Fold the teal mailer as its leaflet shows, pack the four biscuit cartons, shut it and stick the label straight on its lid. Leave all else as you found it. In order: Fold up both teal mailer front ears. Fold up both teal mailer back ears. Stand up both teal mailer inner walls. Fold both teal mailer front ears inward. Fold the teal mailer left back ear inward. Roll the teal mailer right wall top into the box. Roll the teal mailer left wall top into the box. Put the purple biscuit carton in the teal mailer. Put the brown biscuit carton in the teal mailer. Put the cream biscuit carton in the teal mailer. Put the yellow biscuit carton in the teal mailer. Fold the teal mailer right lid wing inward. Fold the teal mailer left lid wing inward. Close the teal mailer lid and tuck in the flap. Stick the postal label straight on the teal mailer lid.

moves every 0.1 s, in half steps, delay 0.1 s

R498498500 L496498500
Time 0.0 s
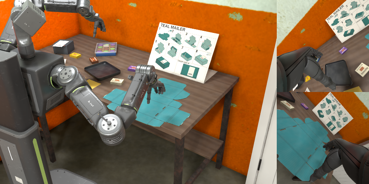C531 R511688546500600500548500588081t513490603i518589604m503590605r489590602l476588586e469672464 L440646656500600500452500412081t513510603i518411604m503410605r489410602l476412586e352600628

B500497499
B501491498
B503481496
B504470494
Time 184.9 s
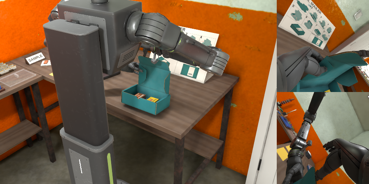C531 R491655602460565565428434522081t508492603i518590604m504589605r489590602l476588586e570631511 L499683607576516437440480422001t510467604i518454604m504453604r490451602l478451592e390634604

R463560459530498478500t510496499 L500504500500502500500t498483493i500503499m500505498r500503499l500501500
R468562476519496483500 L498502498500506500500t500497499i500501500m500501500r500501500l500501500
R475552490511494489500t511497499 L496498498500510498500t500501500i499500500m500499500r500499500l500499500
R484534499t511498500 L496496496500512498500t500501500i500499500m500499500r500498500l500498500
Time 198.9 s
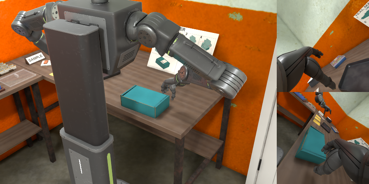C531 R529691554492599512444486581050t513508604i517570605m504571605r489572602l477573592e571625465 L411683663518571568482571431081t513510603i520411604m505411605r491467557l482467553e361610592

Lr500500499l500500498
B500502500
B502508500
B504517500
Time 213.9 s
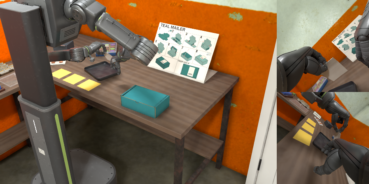C531 R461691624492599512445486582050t513508604i517570605m504571605r489572602l477573592e501625535 L444674651541571558455571445000t513465603i519454605m505454605r492465550l482466545e341663629

B495483500
B492474499
B490465499
B488457499
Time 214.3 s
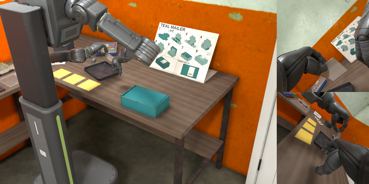C531 R466691618493599511445487582050t513508604i517570605m504571605r489572602l477573592e508625527 L448674645541571557455571445000t513465603i519454605m505454605r492465550l482466545e347663621

B485451499
B483446499
B483441499
B482437499
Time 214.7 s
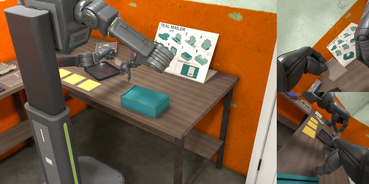C531 R480691600492599511445486582050t513508604i517570605m504571605r489572602l477573592e522625508 L462674628541571557455571446000t513465603i519454605m505454605r492465550l482466545e361663603

B481435498
B480434498
B481435499
B482437499
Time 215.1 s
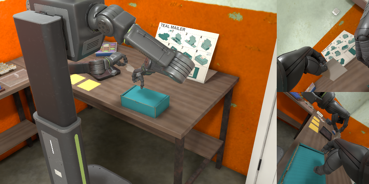C531 R498691578492599512445486583050t513508604i517570605m504571605r489572602l477573592e539625486 L480674605541571557454571446000t513465603i519454605m505454605r492465550l482466545e379663581

L496500502 B483441499
B483446498
B485451499
B487457499
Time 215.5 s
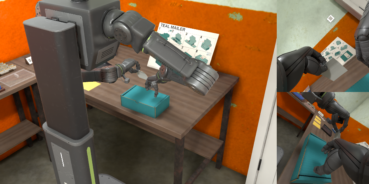C531 R513691558492599512446486583050t513508604i517570605m504571605r489572602l477573592e553626467 L496674585541571557454571446000t513465603i519454605m505454605r492465550l482466545e393663563

B490465499
B492474499
B495483500
B498492500
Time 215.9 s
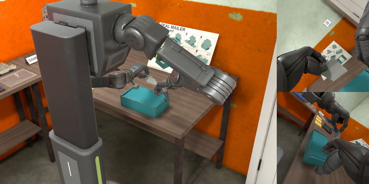C531 R522691546492599512446486583050t513508604i517570605m504571605r489572602l477573592e560626457 L505674574542571557454571446000t513465603i519454605m505454605r492465550l482466545e401663553

hold
hold
hold
hold
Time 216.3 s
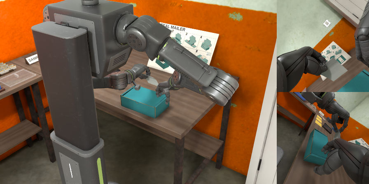C531 R522691546493599511446486583050t513508604i517570605m504571605r489572602l477573592e561626456 L505674574542571557454571446000t513465603i519454605m505454605r492465550l482466545e401663553

hold
hold
hold
hold
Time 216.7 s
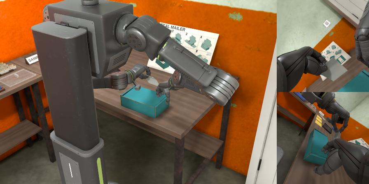C531 R522691545492599512446486583050t513508604i517570605m504571605r489572602l477573592e561625456 L505674573542571557454571446000t513465603i519454605m505454605r492465550l482466545e401663553

L492518499498498498500
L488536497496496496500
L488548497
L492548497
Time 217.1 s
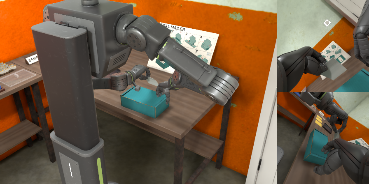C531 R522691546492599512446486583050t513508604i517570605m504571605r489572602l477573592e561625456 L504678573542571557456571445000t513465603i519454605m505454605r492465550l482466545e401663552

L494538500
L494530498
L491526491
L485528483
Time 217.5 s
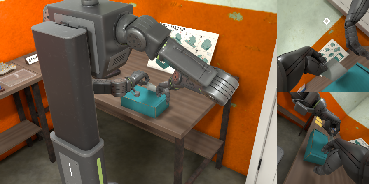C531 R522691546492599512446486583050t513508604i517570605m504571605r489572602l477573592e561625456 L504684573542571557456571444000t513465603i519454605m505454605r492465550l482466545e400663552

L482530477
R498500502 L482532477
R501506518496494496500 L482536477
R503514540490488493500 L483538481
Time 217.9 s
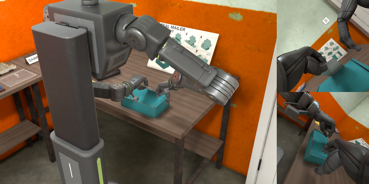C531 R522691546493599512446486583050t513508604i517570605m504571605r489572602l477573592e561626457 L501689570542571557456571444000t513465603i519454605m505454605r492465550l482466545e399663550

R505522569485478489500 L487540483500498500500
R506528589481472485500 L489542489
R491528600481472485500 L493540491
R473524600485478487500 L492538495
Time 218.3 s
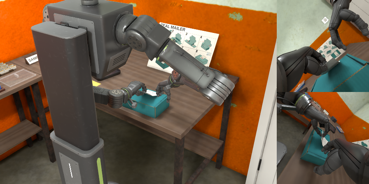C531 R524695556498600503436496576050t513508604i517570605m504571605r489572602l477573592e560635473 L500696567542571557457571444000t513465603i519454605m505454605r492465550l482466545e400663549

R454518589 L494526496
R447514572496494496500
R455518545 Lt500499500
R468524524 Lt500501500i500499500m500499500
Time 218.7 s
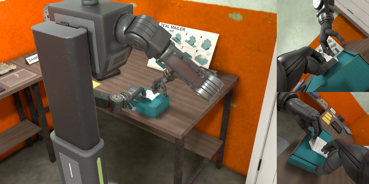C531 R517699570502600497430504571050t513508604i517570605m504571605r489572602l477573592e555642488 L499700566542571557457571444000t513465603i519454605m505454605r492465550l482466545e400663548

R481528507 Lt500502500i500498500m500498500
R490530499 Lt500503500i500497500m500497500
R494522498 Lt500503500i500497500m500497500
Lt499505500i500496500m500496500
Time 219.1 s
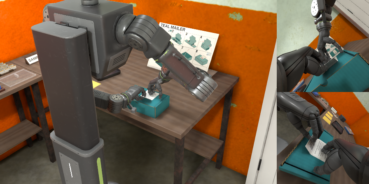C531 R514703572502600498430503571049t513508604i517570605m504570605r489572602l477573592e553643489 L499700566541571557457571444003t513467603i519452605m505452605r492465550l482466545e400663548

hold
R498512496498500498500i501502501 Lt499503500
Rm500502501 L493498489496498502500
L487496481492496503500e486498469
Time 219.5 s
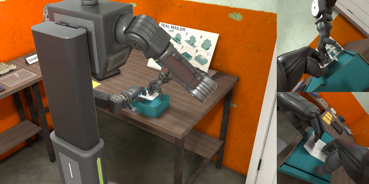C531 R514703572501600499430502571049t513508604i517569605m504569605r489572602l477573592e553644489 L499700566541571557457571444011t513472603i519448605m505448605r492465550l482466545e400663548

Ri501503501 L489486485490496503500e484496465
Rm499503501 L494476494e488498475
Ri499504500 L507480511496498502500t501499499
Ri498504500 L514492523
